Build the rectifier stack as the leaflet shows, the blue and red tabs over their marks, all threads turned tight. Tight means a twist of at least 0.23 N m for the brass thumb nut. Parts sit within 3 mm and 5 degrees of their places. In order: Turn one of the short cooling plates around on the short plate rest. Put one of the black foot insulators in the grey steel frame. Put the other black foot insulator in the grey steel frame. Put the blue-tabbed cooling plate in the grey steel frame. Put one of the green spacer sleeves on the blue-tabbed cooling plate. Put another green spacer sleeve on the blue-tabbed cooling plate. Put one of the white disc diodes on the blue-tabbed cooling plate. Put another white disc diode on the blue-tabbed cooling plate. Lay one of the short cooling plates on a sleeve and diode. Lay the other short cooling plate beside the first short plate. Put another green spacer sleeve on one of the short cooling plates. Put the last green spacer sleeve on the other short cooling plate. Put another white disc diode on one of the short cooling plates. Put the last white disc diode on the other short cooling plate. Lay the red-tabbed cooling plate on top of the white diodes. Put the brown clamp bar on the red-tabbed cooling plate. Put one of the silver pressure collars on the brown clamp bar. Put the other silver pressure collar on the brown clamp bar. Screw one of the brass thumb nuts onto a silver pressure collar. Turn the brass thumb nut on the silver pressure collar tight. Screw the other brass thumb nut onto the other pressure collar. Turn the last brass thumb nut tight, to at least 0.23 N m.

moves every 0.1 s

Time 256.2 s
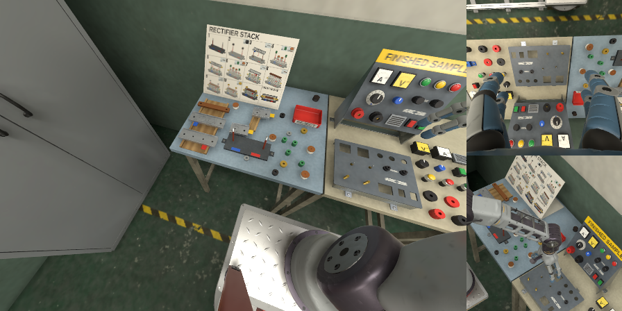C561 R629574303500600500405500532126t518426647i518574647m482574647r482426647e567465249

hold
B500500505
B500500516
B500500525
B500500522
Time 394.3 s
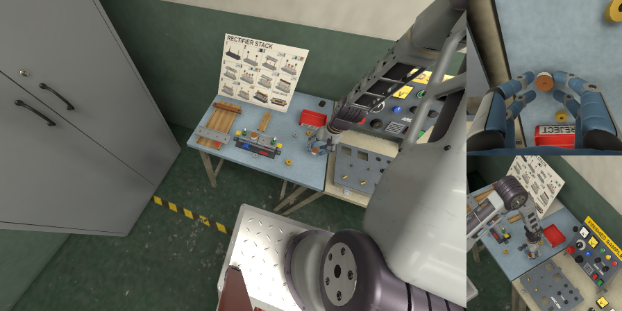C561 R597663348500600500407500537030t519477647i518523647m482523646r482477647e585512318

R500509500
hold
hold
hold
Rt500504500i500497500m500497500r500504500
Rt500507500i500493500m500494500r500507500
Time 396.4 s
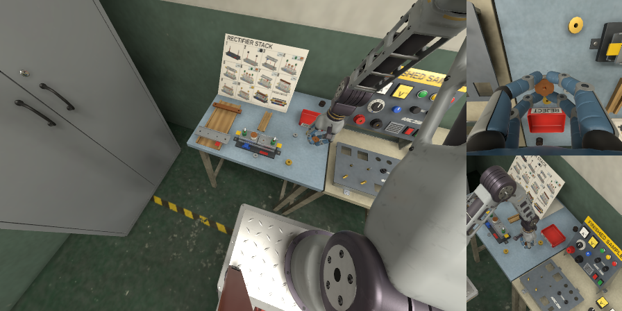C561 R586644349500600500407500537005t519490645i518511645m482510645r482491645e576497310

R447482507
R445487507
R445488507t499510495m500486494r500514493
R445488508i500485493
R445488508r500515493
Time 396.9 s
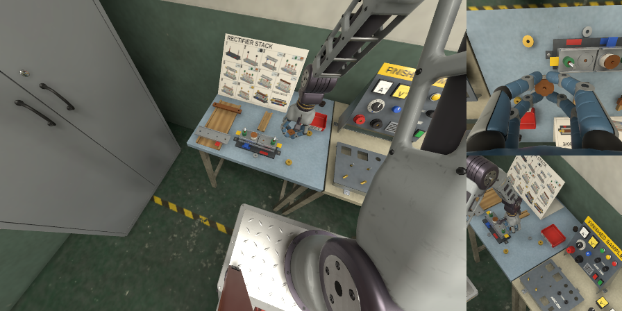C561 R557637353501600500407501537005t519490645i518511645m482510645r482491645e557491308

R445491507i500484493
R446497507
R455511506
R471526504
R486533502
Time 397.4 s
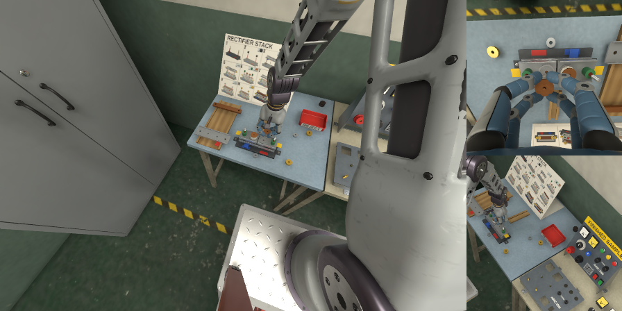C561 R536642356501600500407501537005t519490645i518511645m482510645r482491645e541495311

R495528501
R499518500
hold
hold
hold
hold
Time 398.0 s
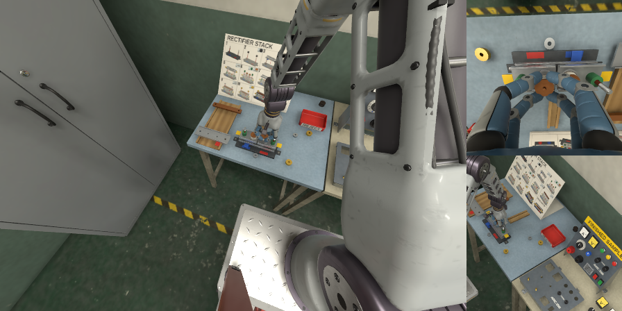C561 R535649356500600500407500537005t519490645i518511645m482510645r482491645e540500316

R500501500
R500503500
R500504500
R500505500
R500505501
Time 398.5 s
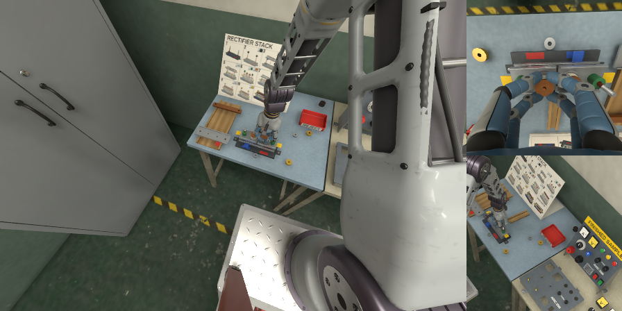C561 R535651356500600500407500537005t519490645i518511645m482510645r482491645e540502317

R500505501
R500505500
R500505499
R500505499
R500504500
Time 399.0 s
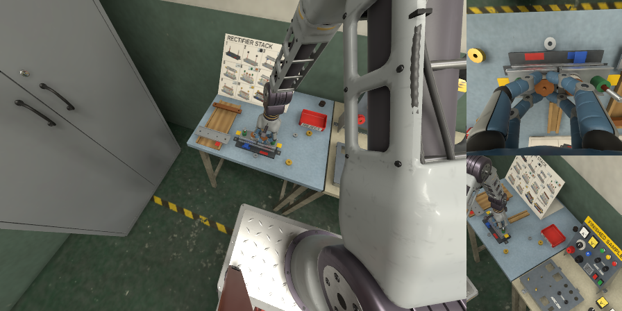C561 R535653356500600500407500537005t519490645i518511645m482510645r482491645e540504319

R500503500
R500500500
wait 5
Rt499506498i501490496m501491497r501509497
Rt500501500i500498500m500498500r500502500
R500500500500499500500t500499500i500501500m500501500r500499500
hold
Rt500499499i500501499m500501499r500499499
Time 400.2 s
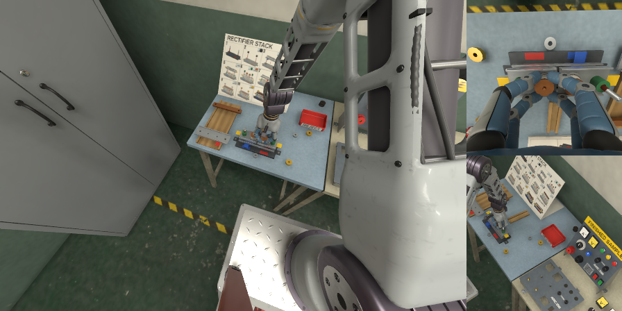C561 R535653356500600500407500536008t519489645i518512646m482512645r482489646e540504319

Rm500501500
R500500500t500496500i500504500m500504500r500496500
R499497500500501500500t499490501i500509501m500510501r500489501
R497483501500507500500t499484501i500515501m500516501r500483501
R493469502500514500500t499485501i500516501m500516501r500483501
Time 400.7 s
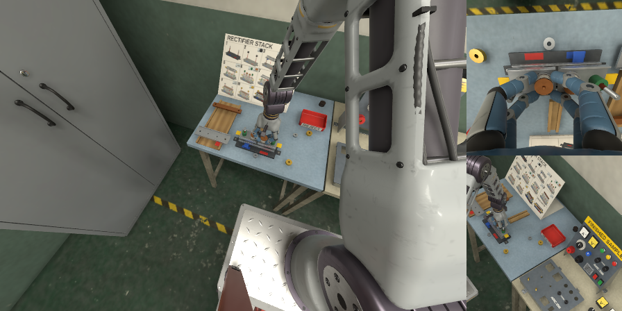C561 R534650356500600500408500540026t519479646i518520646m482520646r482480646e540502317

R481463504500521500500t500488501i500513501m500514501r500486501
R468467507500526500500t500490500i500511500m500511500r500489500
R457479510500530500500t500489500i500511500m500511500r500490500
R451492512500533501500t500492500r500492500
R448503512500535501500
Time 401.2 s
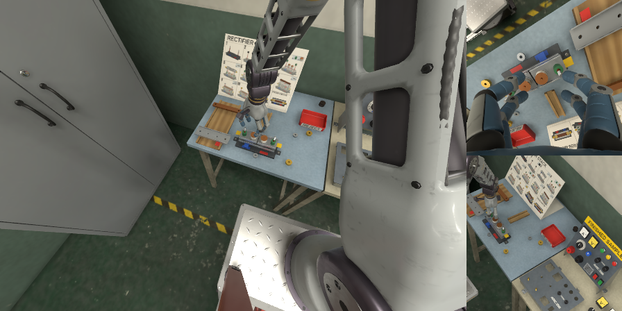C561 R517637360500600500438500578062t518461646i518538646m482538646r482462647e531495310

R448507511500536501500
R448510511500536500500
R448510512500536500500
R448512512500534501500
R451515511501532501500
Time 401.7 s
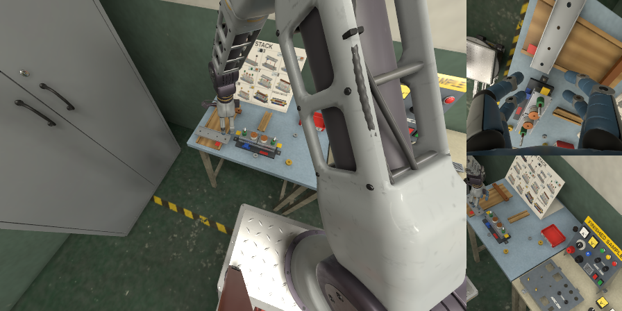C561 R489642366501600500497500600065t518460646i518540646m482540646r482460647e514505313

R456520510501528501500
R463524508500524501500
R476526506500517501500
R487523503501511500500
R496514501501506500500
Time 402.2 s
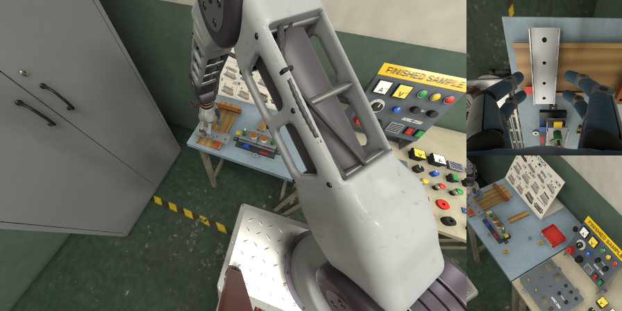C561 R473654370500600500535500594065t518460646i518540646m482540646r482460647e504519317

R499505500
hold
hold
R500511500
R500522500500499500500
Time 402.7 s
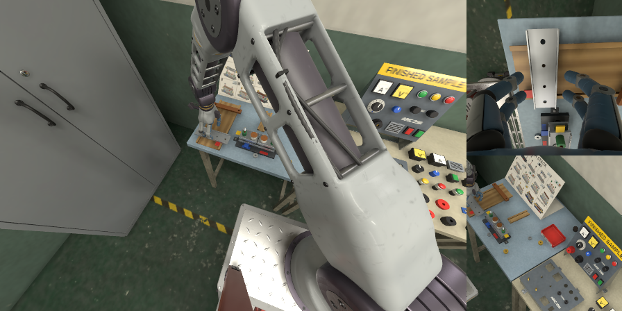C561 R473656370500600500537500593065t518460646i518540646m482540646r482460647e503521318

R501524500
R500516500
R500508500
hold
hold
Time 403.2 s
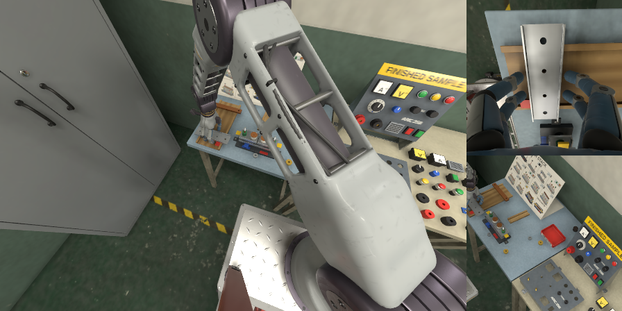C561 R473664370500600500536500593065t518460646i518540646m482540646r482460647e502526320

hold
Rt500504500i500496500m500496500r500503500
Rt500507500i500493500m500493500r500507500
Rt500510500i500490500m500490500r500510500
Rt500503500i500495500m500495500r500505500
Rt500510498i500485497m500485497r500515497
Rt500519495i500473492m500472492r500527492
Rt500524493i500466489m500466489r500533489
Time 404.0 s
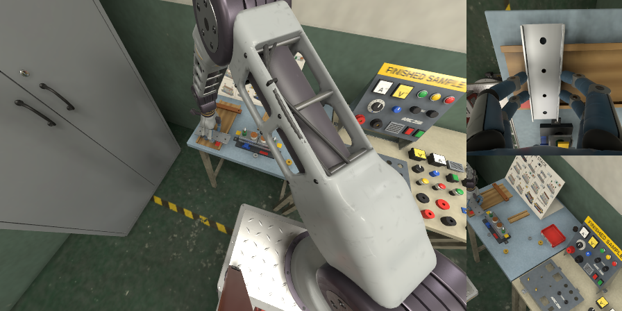C561 R473664370500600500536500593051t518467646i518533646m482533646r482467646e502526320

Ri500468489
R500493500
R500482500
R502468500
R507457499m500468489
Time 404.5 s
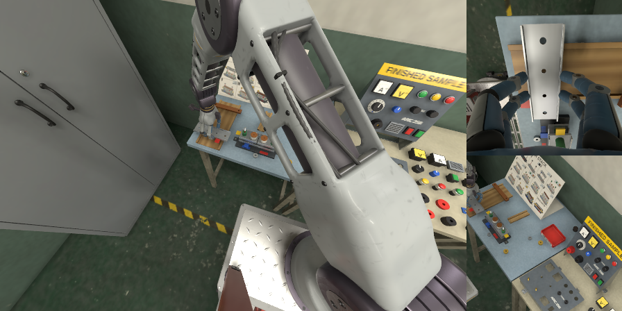C561 R473655370500600501536499593050t518467646i518533646m482533646r482467646e503521318

R516452496
R528455494
R539465492499501500500
R547476490
R551486489
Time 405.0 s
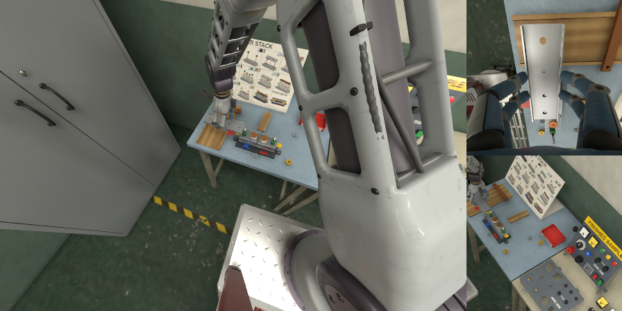C561 R492636366500600500537500593050t518467646i518533646m482533646r482467646e515502311

R553492489
R554496489
R555497488
R552499488
R546502490
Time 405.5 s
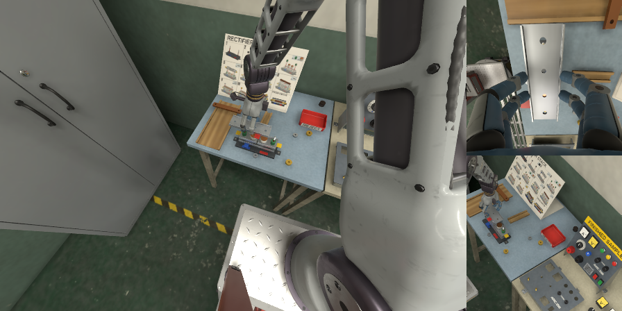C561 R520635360500600500537500593050t518467646i518533646m482533646r482467646e531494309

R536506492
R524509495
R513509497
R505505499
hold
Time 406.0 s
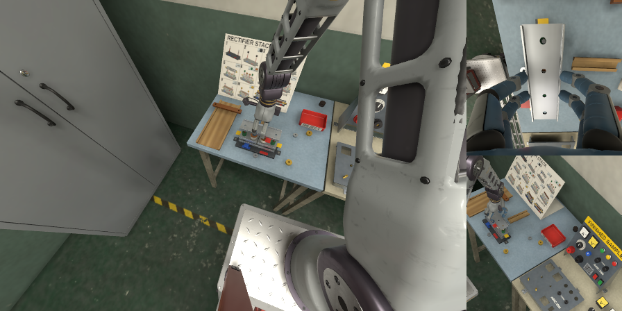C561 R529638358500600500537500593050t518467646i518533646m482533646r482467646e538494310

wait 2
R500501500
R500503501
R501504501
R501505500
R500505500
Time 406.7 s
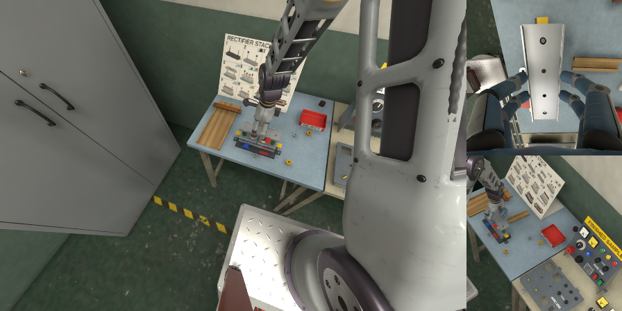C561 R529640358500600500537500593050t518467646i518533646m482533646r482467646e537495311

R499505500
R500505500
R500505500
R500505500
R500505500
